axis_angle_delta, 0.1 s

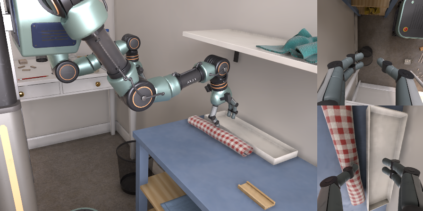R 633 -218 65, 33 1 -94, 94 3 33, 56, tips 0 -37 145, 12 36 147, -12 36 147. L 473 237 64, 10 0 -99, -99 0 -10, 30, tips 0 24 145, 12 -23 147, -12 -23 146. Base. Camera -103 -921 529, 48 78 -39, 86 -51 3

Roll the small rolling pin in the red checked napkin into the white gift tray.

right position: 0.0 0.0 -0.1; gripper: 5.7; thumb: 0.0 -0.2 0.0; index: 0.0 0.0 0.0; middle: 0.0 -0.1 0.0
left position: 0.0 0.0 0.0; gripper: 3.1; thumb: 0.0 0.0 0.0; index: 0.0 0.0 0.0; middle: 0.0 0.0 0.0
base: 0.0 0.0 0.0
